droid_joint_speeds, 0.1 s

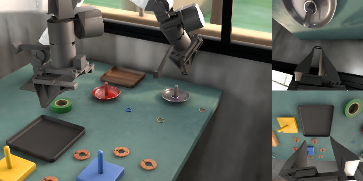R joints 50 29 67 85 93 47, 276 -6 128, 4 -5 -100, -5 100 -5, 75. L joints -3 31 81 42 122 47, 538 385 70, 35 55 -76, -84 54 0, 21. Camera 699 -675 563, -26 84 -48, 95 30 2

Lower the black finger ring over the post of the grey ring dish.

[0.00, 0.00, 0.00, 0.00, 0.00, 0.00, 0.00, 0.03, -0.29, 0.38, -0.40, -0.32, -0.65, 0.76]
